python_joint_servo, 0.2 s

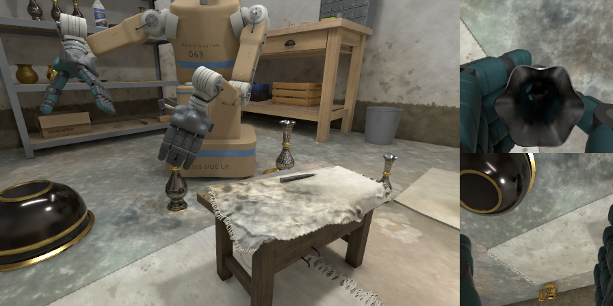R joints 29 71 119 64 -82 -64, 597 -385 430, 34 7 -94, -17 99 1, 156, tips 0 -96 181, 43 93 184, 14 93 184, -14 93 184, -43 93 184. L joints 53 -7 82 16 -94 28, 636 -54 266, 6 -42 -90, -99 -14 0, 19, tips 0 28 180, 43 -16 183, 14 -16 183, -14 -16 183, -43 -16 183. Torso joints 25. Camera 1370 154 525, -95 -4 -32, -4 100 -1
right.servo_j([0.498, 1.247, 2.082, 1.113, -1.435, -1.118])
right.gripper.move(0.156)
right.move_thumb(0.000, -0.096, 0.181)
right.move_index(0.043, 0.093, 0.184)
right.move_middle(0.014, 0.093, 0.184)
right.move_ring(-0.014, 0.093, 0.184)
right.move_little(-0.043, 0.093, 0.184)
left.servo_j([0.918, -0.123, 1.428, 0.282, -1.646, 0.494])
left.gripper.move(0.019)
left.move_thumb(0.000, 0.028, 0.180)
left.move_index(0.043, -0.016, 0.183)
left.move_middle(0.014, -0.016, 0.183)
left.move_ring(-0.014, -0.016, 0.183)
left.move_little(-0.043, -0.016, 0.183)
torso.move(0.025)

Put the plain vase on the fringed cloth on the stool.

right.servo_j([0.497, 1.246, 2.082, 1.111, -1.436, -1.119])
left.servo_j([0.979, -0.081, 1.441, 0.304, -1.699, 0.577])
left.gripper.move(0.004)
left.move_thumb(0.000, 0.010, 0.174)
left.move_index(0.043, -0.008, 0.180)
left.move_middle(0.014, -0.006, 0.180)
left.move_ring(-0.014, -0.008, 0.180)
left.move_little(-0.043, -0.008, 0.180)
